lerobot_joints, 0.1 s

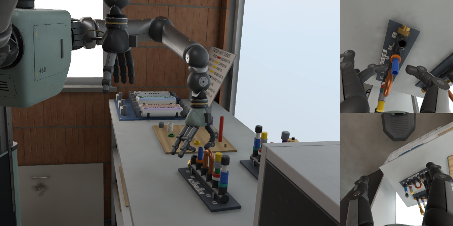R joints 142 25 -103 127 -68 43 105, 362 -67 360, 0 0 -100, 0 100 0, 126, tips 0 -75 145, 23 74 147, 0 74 147, -23 74 147. L joints 97 35 -108 94 -66 4 13, 581 161 103, 9 -13 -99, 73 69 -2, 36, tips 0 28 129, 23 -92 137, 0 -26 131, -23 -92 138. Torso joints 800. Base. Camera 711 -1074 573, -18 95 -27, 98 20 4
{"right_j1.pos": 141.5, "right_j2.pos": 25.1, "right_j3.pos": -102.8, "right_j4.pos": 126.5, "right_j5.pos": -68.3, "right_j6.pos": 42.8, "right_j7.pos": 104.5, "right_grip.pos": 100, "right_thumb_x.pos": 0.0, "right_thumb_y.pos": -75.3, "right_thumb_z.pos": 145.1, "right_index_x.pos": 23.0, "right_index_y.pos": 73.6, "right_index_z.pos": 146.7, "right_middle_x.pos": 0.0, "right_middle_y.pos": 73.6, "right_middle_z.pos": 146.7, "right_ring_x.pos": -23.0, "right_ring_y.pos": 73.6, "right_ring_z.pos": 146.7, "left_j1.pos": 96.8, "left_j2.pos": 35.0, "left_j3.pos": -108.2, "left_j4.pos": 93.9, "left_j5.pos": -66.2, "left_j6.pos": 3.6, "left_j7.pos": 12.9, "left_grip.pos": 29, "left_thumb_x.pos": 0.0, "left_thumb_y.pos": 28.4, "left_thumb_z.pos": 128.8, "left_index_x.pos": 23.0, "left_index_y.pos": -92.0, "left_index_z.pos": 137.1, "left_middle_x.pos": 0.0, "left_middle_y.pos": -25.6, "left_middle_z.pos": 130.8, "left_ring_x.pos": -23.0, "left_ring_y.pos": -91.7, "left_ring_z.pos": 137.5, "t1.pos": 799.9, "forward.pos": 0.0, "left.pos": 0.0, "turn_left.pos": 0.0}

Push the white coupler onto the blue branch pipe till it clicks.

{"right_j1.pos": 141.6, "right_j2.pos": 25.0, "right_j3.pos": -102.8, "right_j4.pos": 126.5, "right_j5.pos": -68.3, "right_j6.pos": 42.8, "right_j7.pos": 104.6, "right_grip.pos": 100, "right_thumb_x.pos": 0.0, "right_thumb_y.pos": -75.3, "right_thumb_z.pos": 145.1, "right_index_x.pos": 23.0, "right_index_y.pos": 73.6, "right_index_z.pos": 146.8, "right_middle_x.pos": 0.0, "right_middle_y.pos": 73.6, "right_middle_z.pos": 146.8, "right_ring_x.pos": -23.0, "right_ring_y.pos": 73.6, "right_ring_z.pos": 146.8, "left_j1.pos": 101.2, "left_j2.pos": 40.8, "left_j3.pos": -109.3, "left_j4.pos": 99.0, "left_j5.pos": -68.0, "left_j6.pos": 5.9, "left_j7.pos": 12.9, "left_grip.pos": 29, "left_thumb_x.pos": 0.0, "left_thumb_y.pos": 28.3, "left_thumb_z.pos": 129.4, "left_index_x.pos": 23.0, "left_index_y.pos": -100.9, "left_index_z.pos": 130.2, "left_middle_x.pos": 0.0, "left_middle_y.pos": -26.7, "left_middle_z.pos": 130.7, "left_ring_x.pos": -23.0, "left_ring_y.pos": -100.2, "left_ring_z.pos": 131.4, "t1.pos": 799.7, "forward.pos": -0.1, "left.pos": -0.1, "turn_left.pos": 0.0}
